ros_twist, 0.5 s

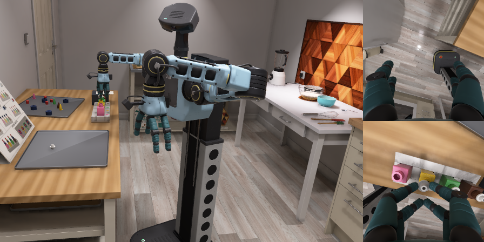R 212 -576 979, 1 0 -100, -8 -100 0, 18, tips 18 -16 130, 19 18 131, -19 7 128, -19 -7 128. L 388 419 1124, 0 0 -100, 0 -100 0, 112, tips 19 66 131, 19 -66 131, -19 -66 131, -19 66 131. Base. Camera 772 1170 1482, -51 -79 -33, -85 52 7

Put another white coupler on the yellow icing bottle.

right_twist: {linear: {x: -0.008, y: -0.006, z: -0.007}, angular: {x: 0.00, y: 0.00, z: 0.00}}
right_gripper: {position: 0.003}
right_thumb: {thumb_x: 0.000, thumb_y: 0.000, thumb_z: 0.000}
right_index: {index_x: 0.000, index_y: 0.000, index_z: 0.000}
right_middle: {middle_x: 0.000, middle_y: 0.000, middle_z: 0.000}
right_ring: {ring_x: 0.000, ring_y: 0.000, ring_z: 0.000}
left_twist: {linear: {x: 0.000, y: 0.000, z: 0.000}, angular: {x: 0.00, y: 0.00, z: 0.00}}
left_gripper: {position: 0.112}
left_thumb: {thumb_x: 0.000, thumb_y: 0.000, thumb_z: 0.000}
left_index: {index_x: 0.000, index_y: 0.000, index_z: 0.000}
left_middle: {middle_x: 0.000, middle_y: 0.000, middle_z: 0.000}
left_ring: {ring_x: 0.000, ring_y: 0.000, ring_z: 0.000}
cmd_vel: {linear: {x: 0.000, y: 0.000}, angular: {z: 0.000}}
